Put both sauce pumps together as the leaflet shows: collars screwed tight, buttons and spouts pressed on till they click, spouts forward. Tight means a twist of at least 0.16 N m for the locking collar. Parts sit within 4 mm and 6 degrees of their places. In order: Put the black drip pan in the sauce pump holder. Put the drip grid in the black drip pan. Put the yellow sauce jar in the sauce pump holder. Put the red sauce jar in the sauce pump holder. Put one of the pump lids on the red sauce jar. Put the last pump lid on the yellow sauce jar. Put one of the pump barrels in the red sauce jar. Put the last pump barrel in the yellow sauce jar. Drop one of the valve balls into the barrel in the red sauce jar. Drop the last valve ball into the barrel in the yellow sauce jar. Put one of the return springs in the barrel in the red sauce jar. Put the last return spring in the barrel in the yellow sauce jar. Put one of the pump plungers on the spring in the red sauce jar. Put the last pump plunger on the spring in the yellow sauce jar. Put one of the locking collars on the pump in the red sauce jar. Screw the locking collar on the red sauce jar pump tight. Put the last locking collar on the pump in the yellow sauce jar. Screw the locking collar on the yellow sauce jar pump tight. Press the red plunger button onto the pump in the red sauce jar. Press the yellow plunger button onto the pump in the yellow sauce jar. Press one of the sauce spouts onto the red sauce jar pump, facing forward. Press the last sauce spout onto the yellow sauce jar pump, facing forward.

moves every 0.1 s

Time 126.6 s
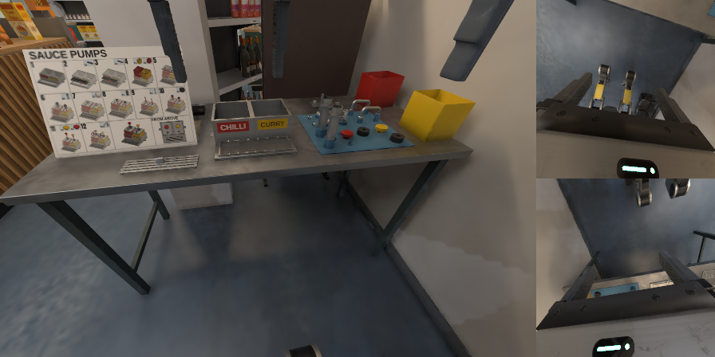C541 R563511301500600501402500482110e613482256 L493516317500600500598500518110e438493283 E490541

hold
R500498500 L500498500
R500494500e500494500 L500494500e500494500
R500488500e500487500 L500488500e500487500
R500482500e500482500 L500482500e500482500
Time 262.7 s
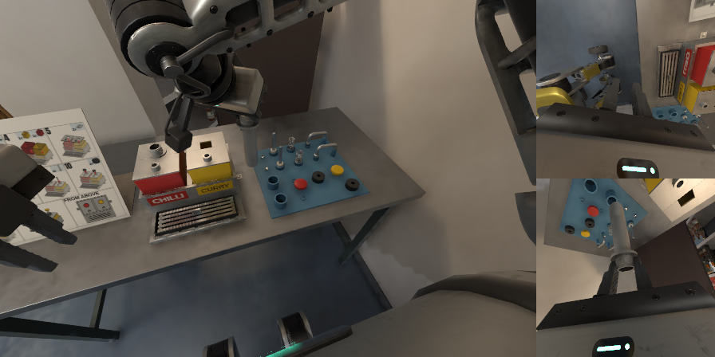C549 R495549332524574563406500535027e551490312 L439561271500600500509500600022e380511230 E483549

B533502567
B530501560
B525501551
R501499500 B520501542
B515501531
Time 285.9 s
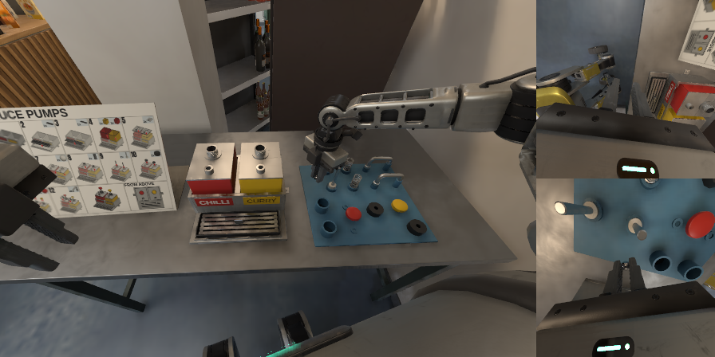C549 R541611347500600501554500416013e598531310 L440561271500600500509500600022e380511230 E483549

R463452501
R457457502
R453460503
R451461503
R452461502
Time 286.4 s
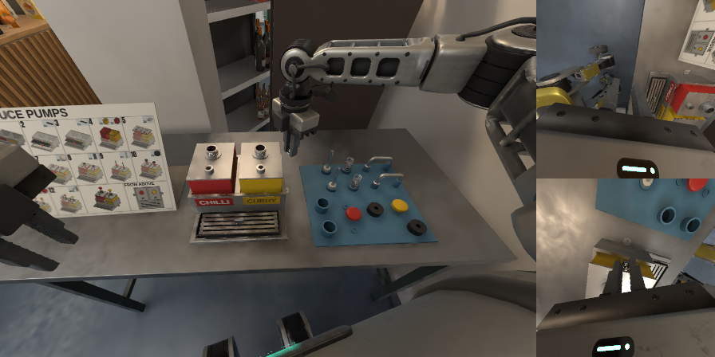C549 R516583348500600500554500416013e581523318 L440561271500600500509500600022e380511230 E483549

R455463502
R460468502
R471482501
R482497500
R492509501
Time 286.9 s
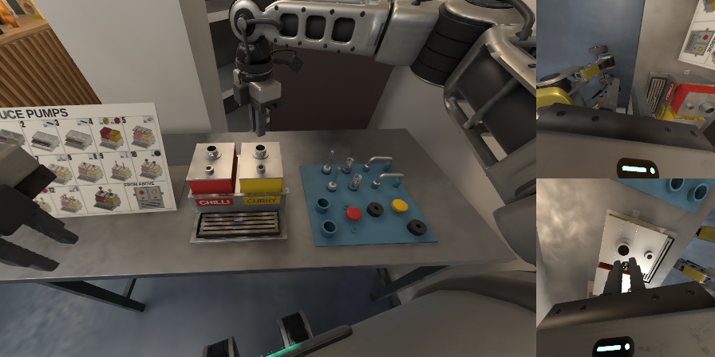C549 R498571349500600500554500416013e564517321 L440561271500600500509500600022e380511230 E483549

R498514501
R500510500
hold
hold
hold
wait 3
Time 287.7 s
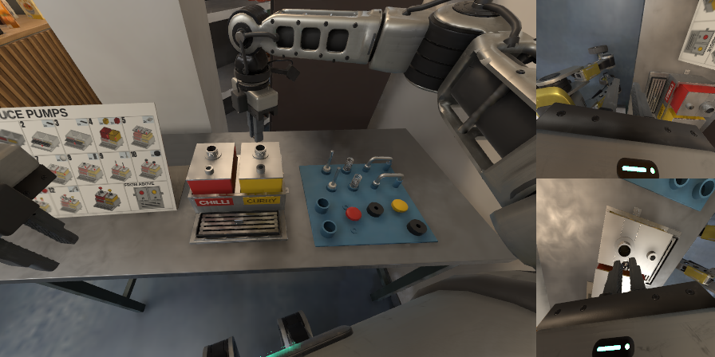C549 R497574349500600500554500416013e564519321 L440561271500600500509500600022e380511230 E483549

R504507503
R506513504
R505517503
R503516502
R502512501
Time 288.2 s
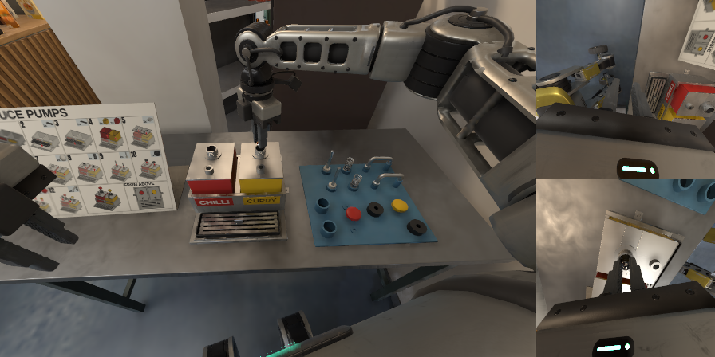C549 R499581350500600500554500416013e565522322 L440561271500600500509500600022e380511230 E483549

R501507500
R500503500
hold
hold
R500500500500500500527
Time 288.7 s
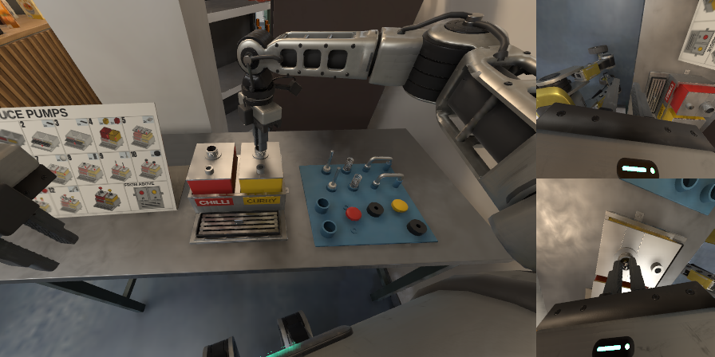C549 R499583350500600500554500416013e565523322 L440561271500600500509500600022e380511230 E483549

hold
hold
hold
R500499500
R501492500
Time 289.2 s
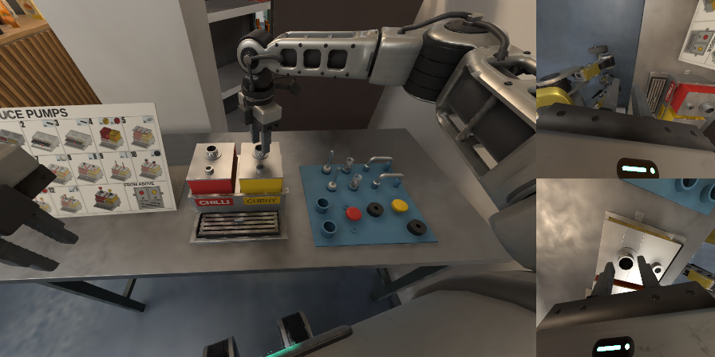C549 R499582350500600500554500416040e565523322 L440561271500600500509500600022e380511230 E483549

R503486500
R512489499
R523496499e521493496
R538504500e533497493
R549510499
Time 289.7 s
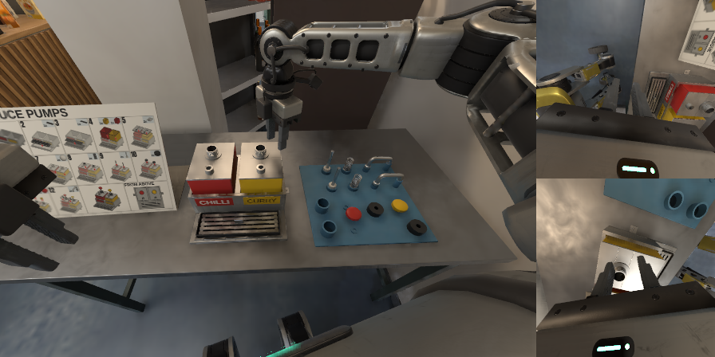C549 R512580350500600500554500416040e575520320 L440561271500600500509500600022e380511230 E483549

R556513498
R559514498
R559514498
R559514499
R559513499
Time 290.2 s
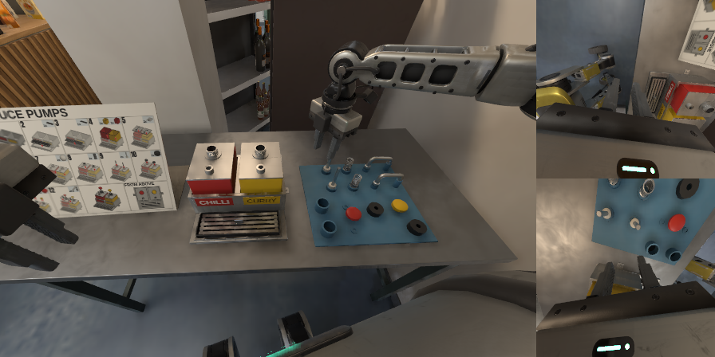C549 R545588349500600500554500416040e601524308 L440561271500600500509500600022e380511230 E483549

R559513498
R556513498
R551513499
R538515499
R524517500
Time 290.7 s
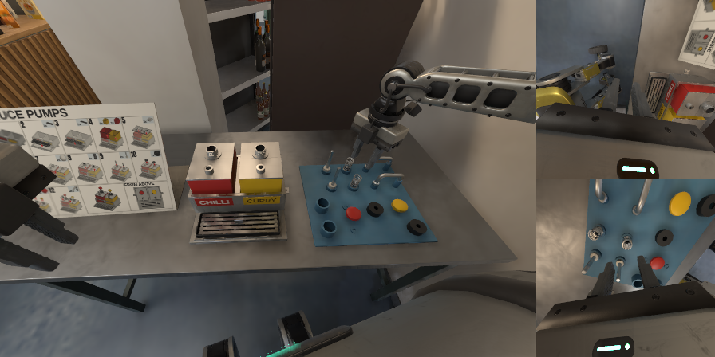C549 R570594349500600500554500416040e616528294 L440561271500600500509500600022e380511230 E483549

R511517500
R503515500
R500509500
hold
hold
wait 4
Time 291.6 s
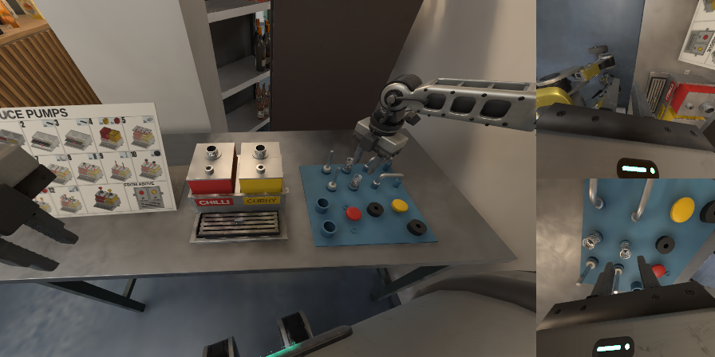C549 R573601349500600500554500416040e616529293 L440561271500600500509500600022e380511230 E483549

R500508500
R500517501
R501525501e496501506
R501528500e494503507
R500522500
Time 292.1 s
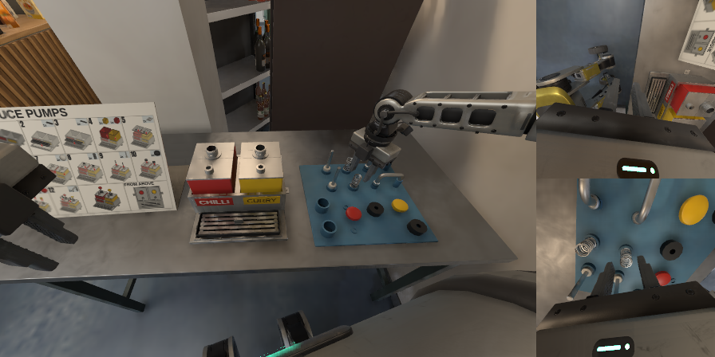C549 R573610349500600500554500416040e615531296 L440560271500600500509500600022e380511230 E483549

R500515500
R500507500
R500502500
hold
hold
R500500500500500500460
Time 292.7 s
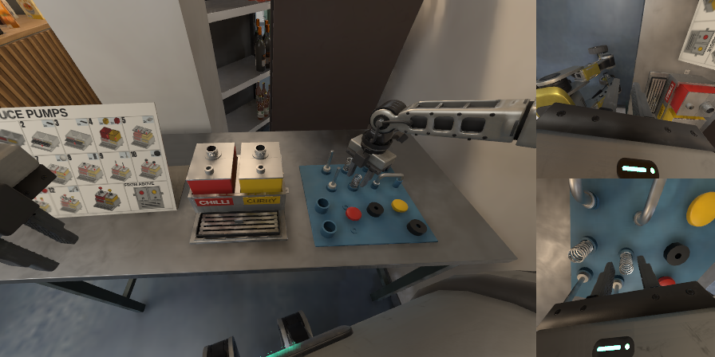C549 R573615349500600500554500416040e614532296 L440561271500600500509500600022e380511230 E483549

hold
hold
hold
R500498500
R500491500
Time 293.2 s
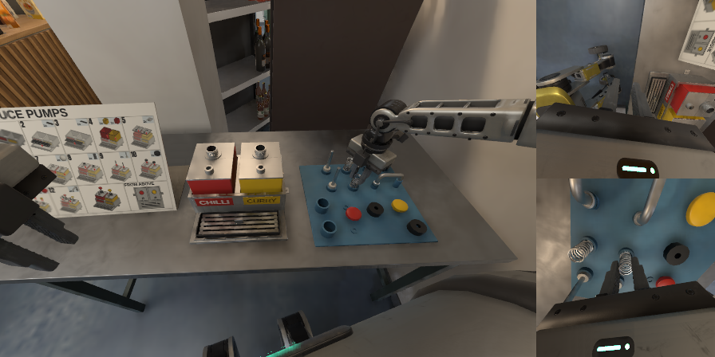C549 R573614349500600500554500416021e614532296 L440561271500600500509500600022e380511230 E483549

R499481500
R497466500
R495452500
R487447500
R477448499
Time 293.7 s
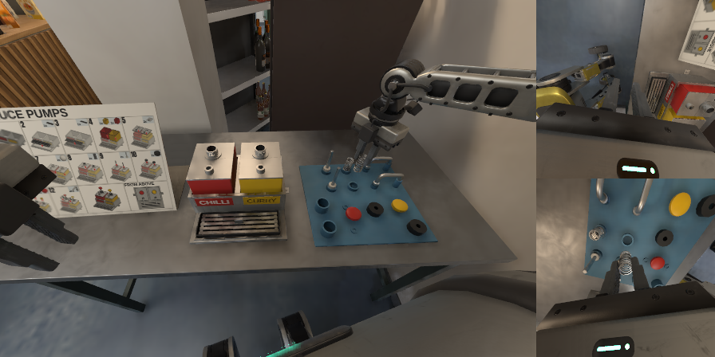C549 R569591349500600501554500416021e616527294 L440561271500600500509500600022e380511230 E483549

R467453500
R458460500e480485521
R450470499e474485525
R446478499e470487526
R443485500
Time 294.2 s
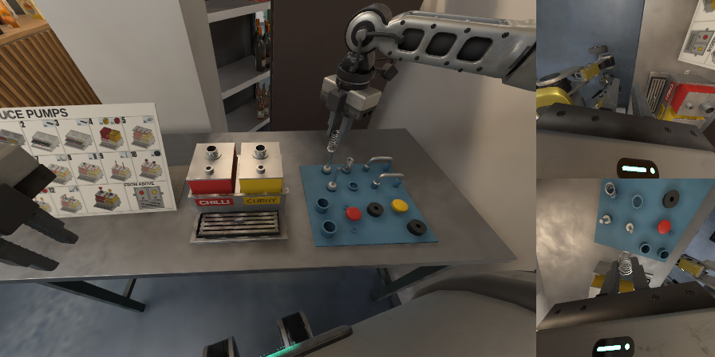C549 R543573348501600500554500416021e604520305 L440561271500600500509500600022e380511230 E483549

R442489500
R441491499
R441490499
R442490500
R442490500
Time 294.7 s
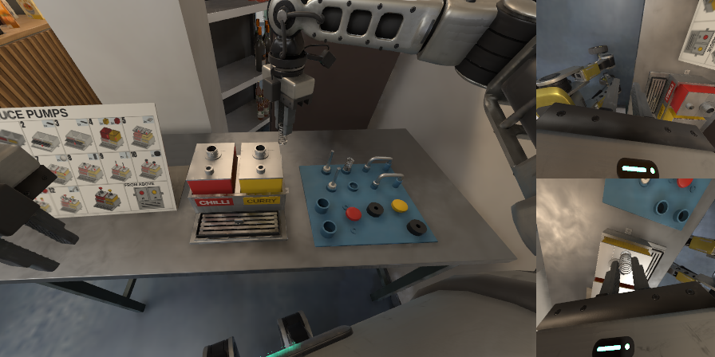C549 R510568348501600500554499416021e579516318 L440561271500600500509500600022e380511230 E483549

R442490499e449491509
R441490499e446492505
R441490500e443494501
R442490500
R446490500
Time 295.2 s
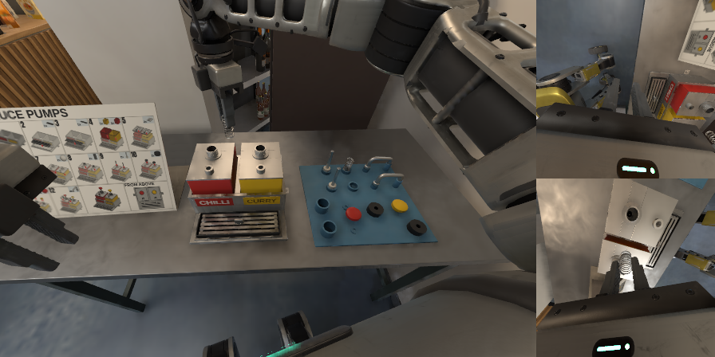C549 R478562347501600499554499416021e547513320 L440561271500600500509500600022e380511230 E483549

R453493499
R466501500
R480509501
R492513501
R498514501
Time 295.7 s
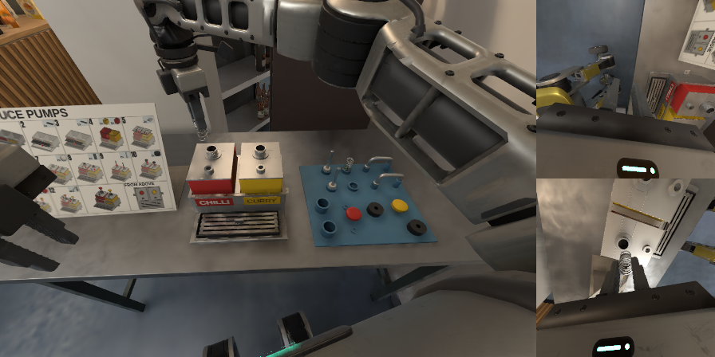C549 R464565347500600500554500416021e529514315 L440561271500600500509500600022e380511230 E483549

R501509500
R501503500
hold
hold
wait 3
R503505503
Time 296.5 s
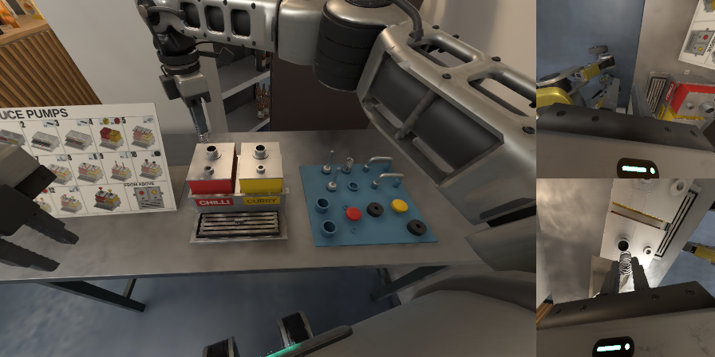C549 R465567347500600500554500416021e530516316 L440561271500600500509500600022e380511230 E483549

R505511506
R505515505
R503515503
R501511502
R501506501
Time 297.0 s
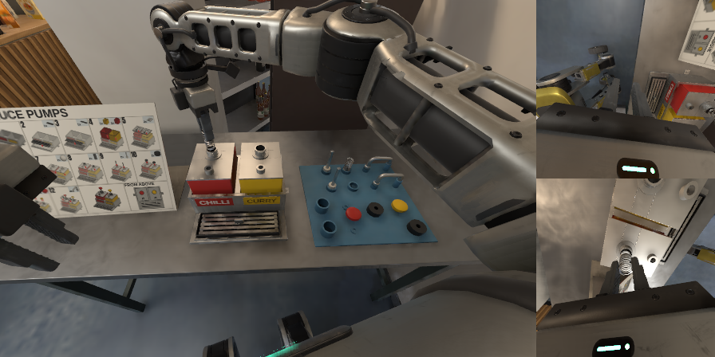C549 R467574349500600500554500416021e531519317 L440561271500600500509500600022e380511230 E483549

R500505500
R500505500
R500504500
hold
hold
hold
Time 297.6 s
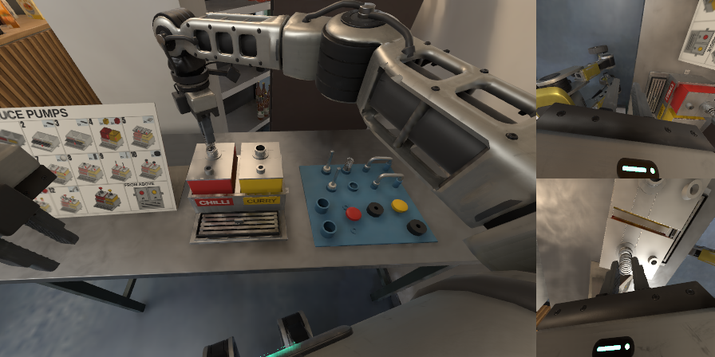C549 R467576349500600500554500416021e531520317 L440561271500600500509500600022e380511230 E483549

R500508500
R500516500
R500518500
R500514500
R500508500
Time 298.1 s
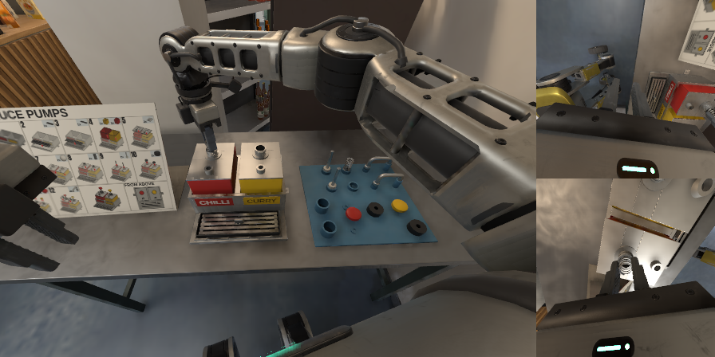C549 R467582349500600500554500416021e531523317 L440561271500600500509500600022e380511230 E483549

hold
hold
hold
R500500500500500500519
hold
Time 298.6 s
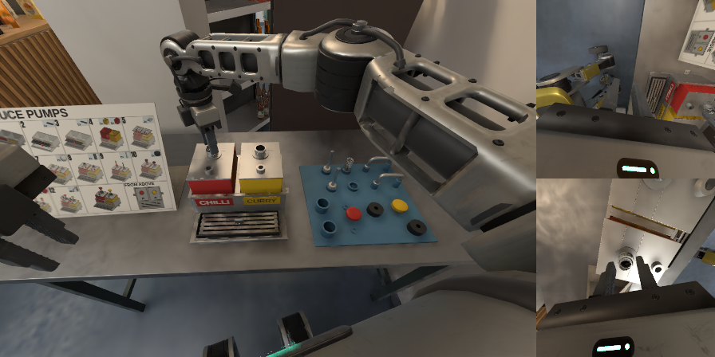C549 R467583349500600500554500416040e531524318 L440561271500600500509500600022e380511230 E483549

hold
hold
R501496500
R501489500
R507486501
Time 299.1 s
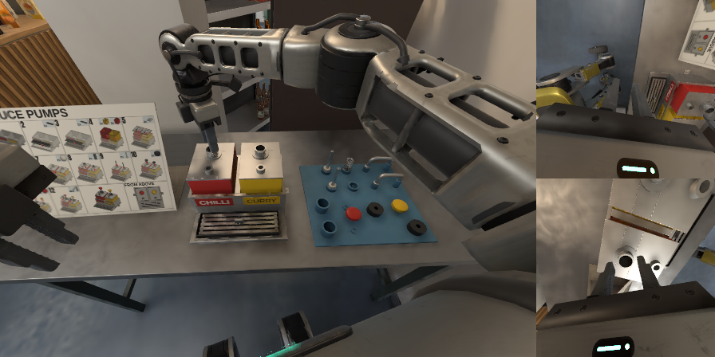C549 R467580349500600500554500416040e532523318 L440561271500600500509500600022e380511230 E483549

R517489503
R531495505
R544500507
R552502509
R556503510
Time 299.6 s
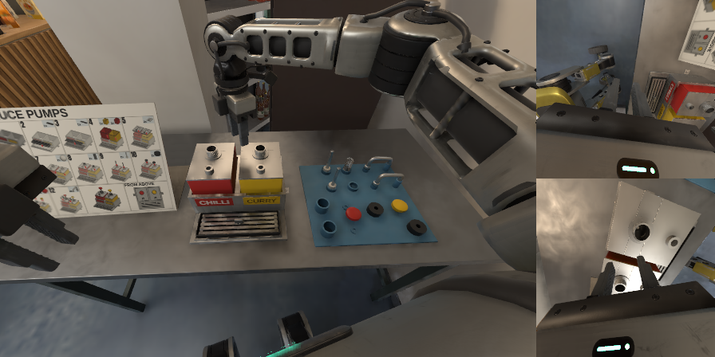C549 R489578353500600500554500416040e551520322 L440561271500600500509500600022e380511230 E483549

R558503510
R558503510
R558503510
R558503509
R558503509
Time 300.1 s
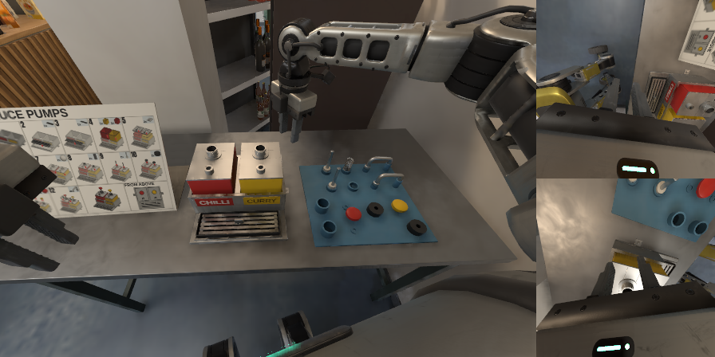C549 R521580359500600500554500416040e579521319 L440561271500600500509500600022e380511230 E483549

R558503510
R558503510
R558503510e532501483
R557504510e529499482
R557504510
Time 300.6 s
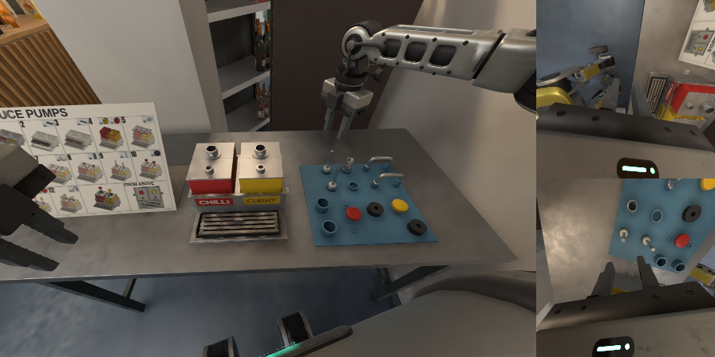C549 R553582364500600500554500416040e598522310 L440560271500600500509500600022e380511230 E483549

R552510508
R544519507
R531528505
R518534503
R509533502
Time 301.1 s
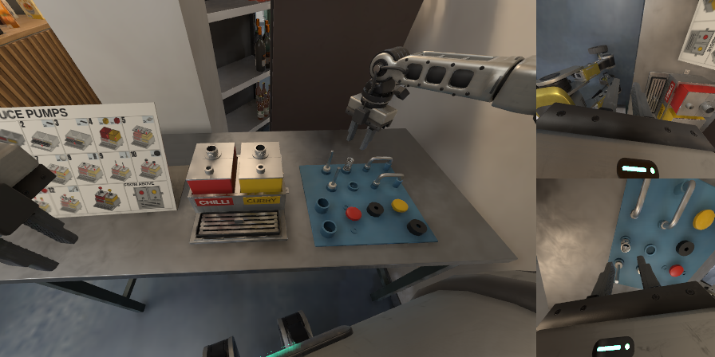C549 R571594367500600500554500416040e605527305 L440560271500600500509500600022e380511230 E483549

R503524501
R500514500
hold
hold
hold
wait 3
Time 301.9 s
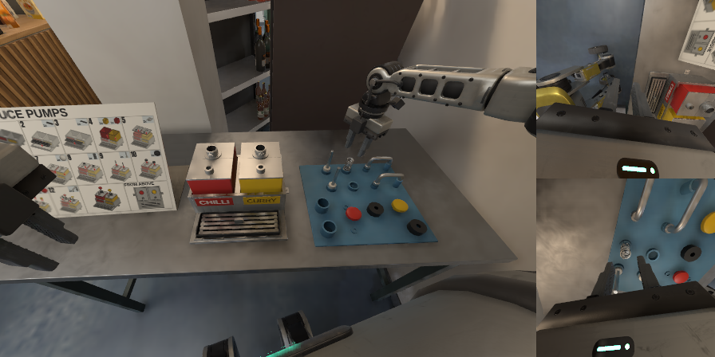C549 R572601367500600500554500416040e605530305 L440561271500600500509500600022e380511230 E483549

hold
R500508501
R501518501
R501525500
R501527500
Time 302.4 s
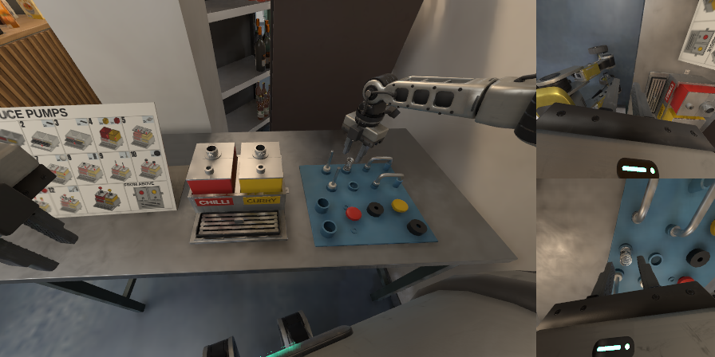C549 R572609368500600500554500416040e604532306 L440560271500600500509500600022e380511230 E483549

R500523500
R500515501
R500507500
hold
hold
hold
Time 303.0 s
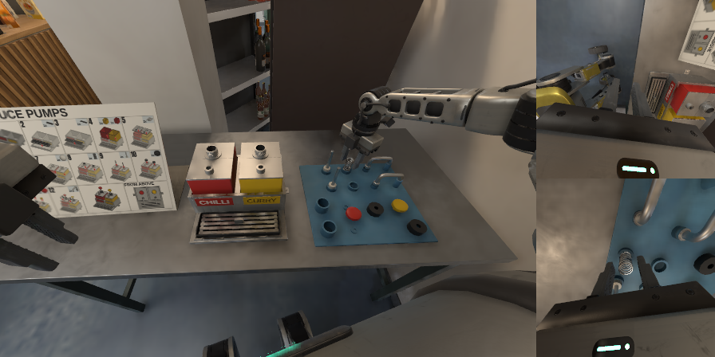C549 R572615368500600500554500416040e602535307 L440560271500600500509500600022e380511230 E483549

R500499501500500500460
hold
hold
hold
R500495500
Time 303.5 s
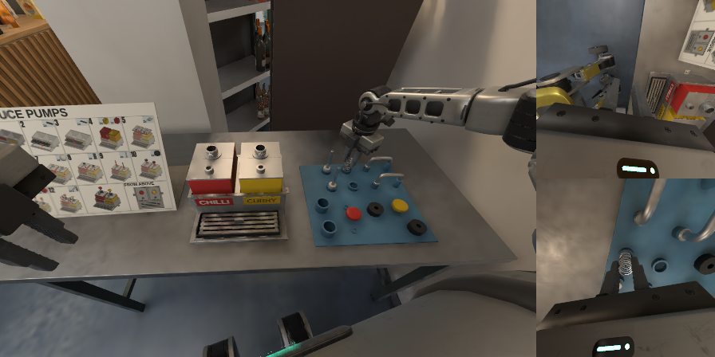C549 R572614368500600500554500416021e602535307 L440560271500600500509500600022e380511230 E483549

R500486500
R498471499
R494454498
R485446496e503478498 Le500500500
R473447493
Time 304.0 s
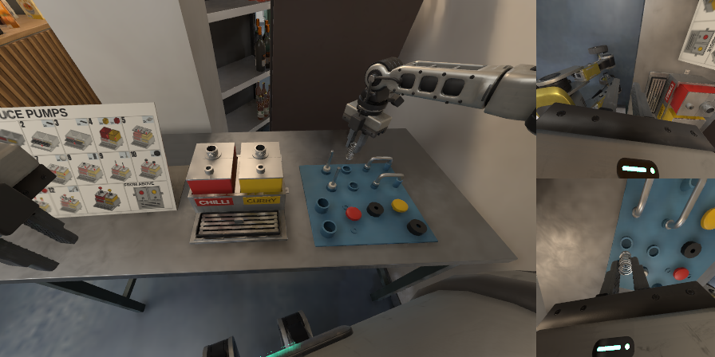C549 R569596367500600501554501416021e605528305 L440560271500600500509500600022e380511230 E483549

R462454491
R452464488
R446472487
R444477486
R442479486
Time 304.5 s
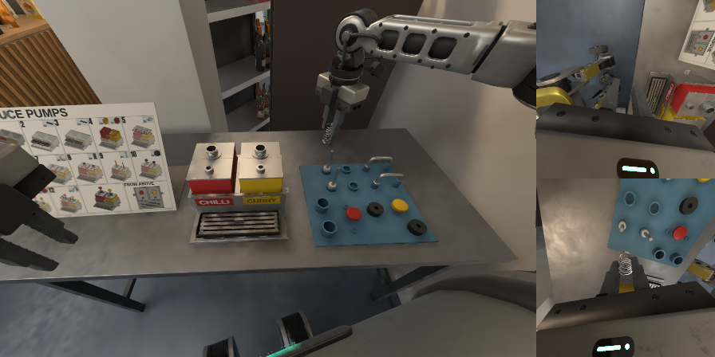C549 R546577361500600500554500416021e596521311 L440560271500600500509500600022e380511230 E483549

R442480485e466485516
R442479486
R442479486
R444480486
R448481487
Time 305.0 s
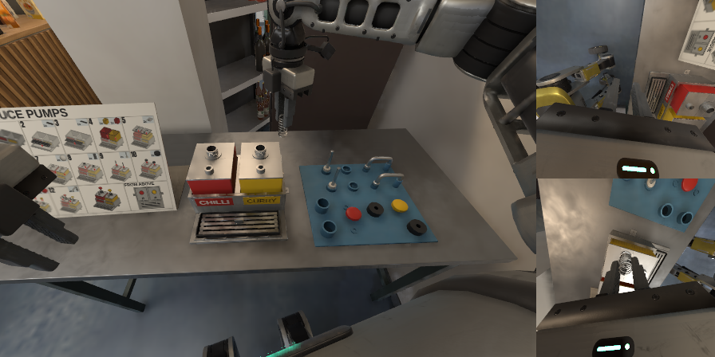C549 R514566353500600500554500416021e575513319 L440561271500600500509500600022e380511230 E483549

R457488489
R471498493
R484508496
R494514499
R499513500
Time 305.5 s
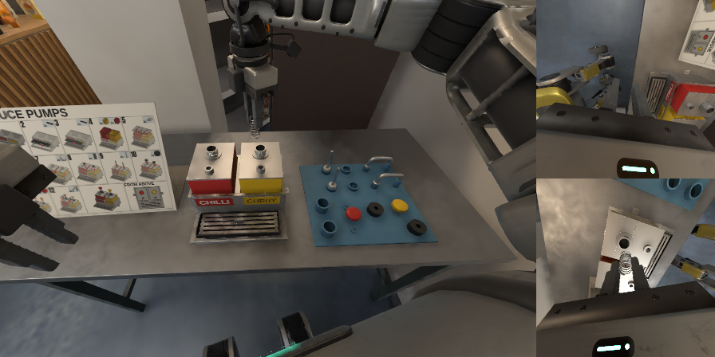C549 R496564348500600500554500416021e563513321 L440561271500600500509500600022e380511230 E483549

hold
hold
hold
hold
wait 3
R504506503
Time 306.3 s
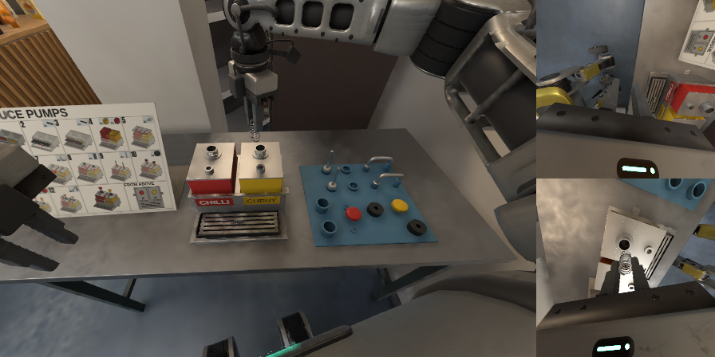C549 R496566348500600500554500416021e563514321 L440561271500600500509500600022e380511230 E483549

R507513505
R506516504
R504515502
R502511501
R501506501
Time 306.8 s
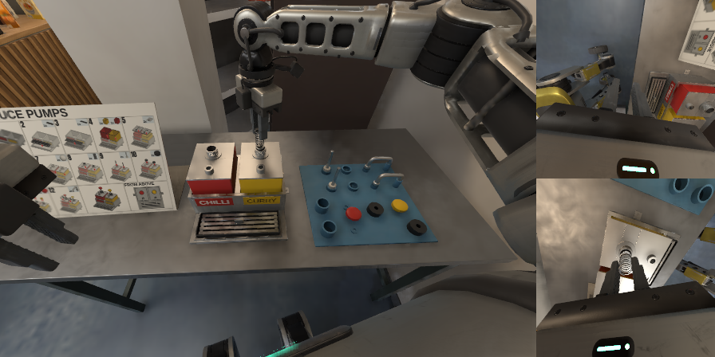C549 R499574350500600500554500416021e565517321 L440561271500600500509500600022e380511230 E483549

R500505500
R500506500
R500504500
hold
hold
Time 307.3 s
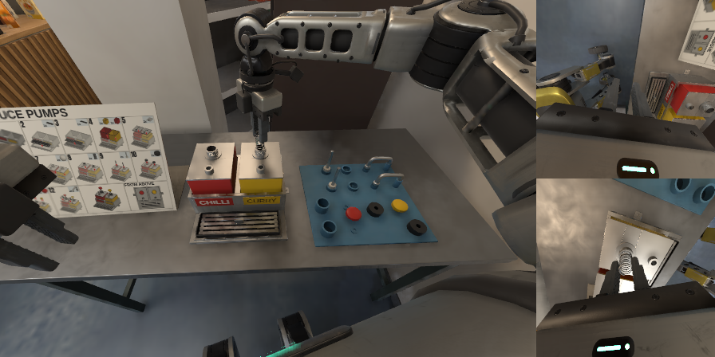C549 R499576350500600500554500416021e565518321 L440561271500600500509500600022e380511230 E483549

R500508500
R500517500
R500518500
R500514500
R500507500
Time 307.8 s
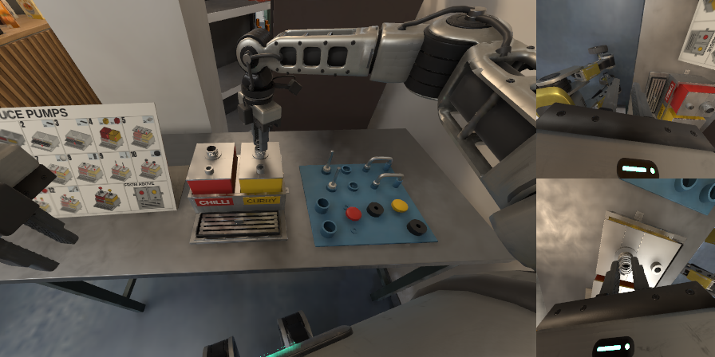C549 R499582350500600500554500416021e565522322 L440561271500600500509500600022e380511230 E483549

R500502500
hold
hold
R500500500500500500515
R500500500500500500513
hold
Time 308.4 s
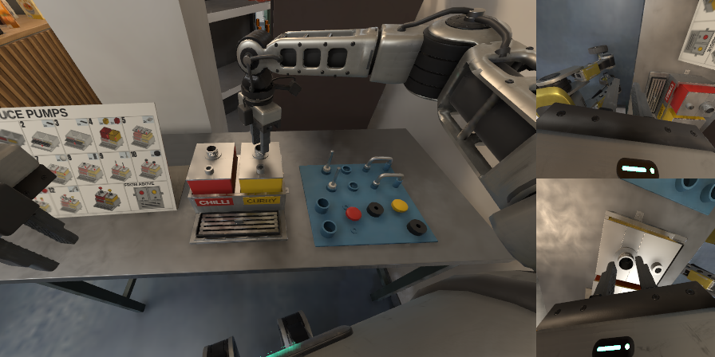C549 R499583350500600500554500416034e565522322 L440561271500600500509500600022e380511230 E483549

hold
R500496500
R501489500
R506487500
R514490499
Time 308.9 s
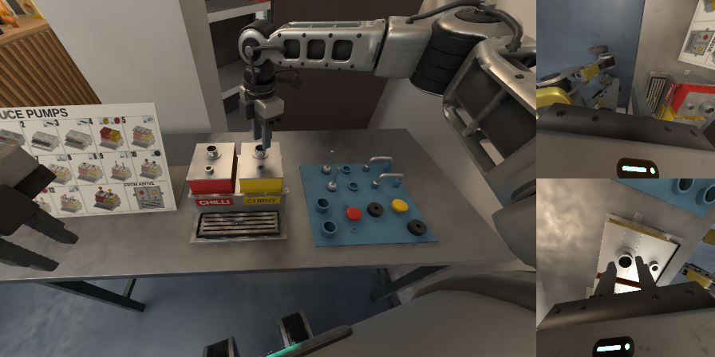C549 R500579350500600500554500416034e566520321 L440561271500600500509500600022e380511230 E483549

R527497498
R541504498
R551508498
R555510498
R557510497e545503480
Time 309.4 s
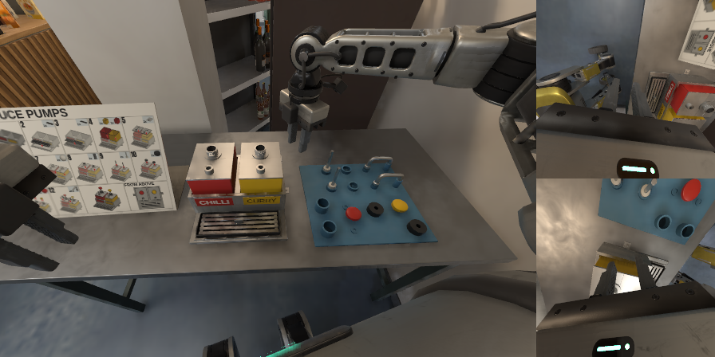C549 R526582349500600500554500416034e587521316 L440561271500600500509500600022e380511230 E483549

R557510497e544502476
R555509497
R552509498
R541511498
R527515498
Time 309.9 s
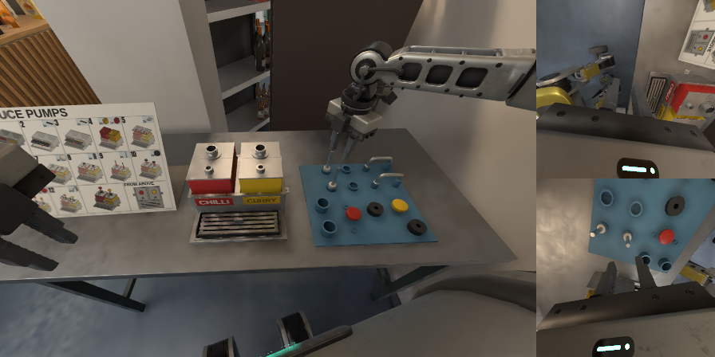C549 R553588348500600500554500416034e607524303 L440560271500600500509500600022e380511230 E483549

R514517499
R505516500
R501511501
R500505500
hold
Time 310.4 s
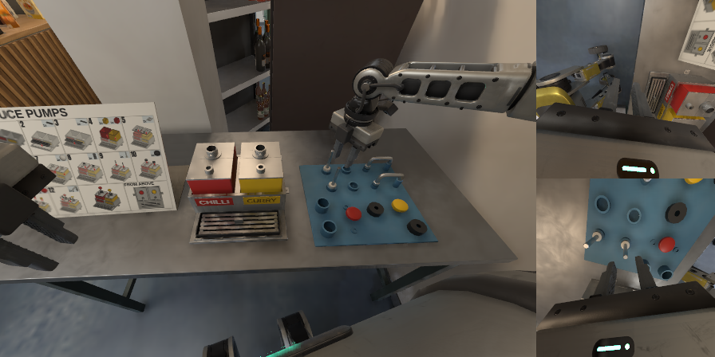C549 R555594348500600500554500416034e609526301 L440560271500600500509500600022e380511230 E483549

hold
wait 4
R500508501500500500494
R500517502
R500525501
R500528500
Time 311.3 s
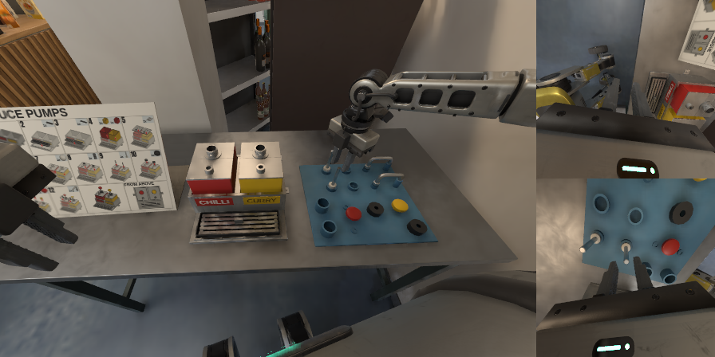C549 R555600348500600500554500416028e608528302 L440560271500600500509500600022e380511230 E483549

R500523499
R500515500
R500507500
R500502500
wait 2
R500500500500500500472
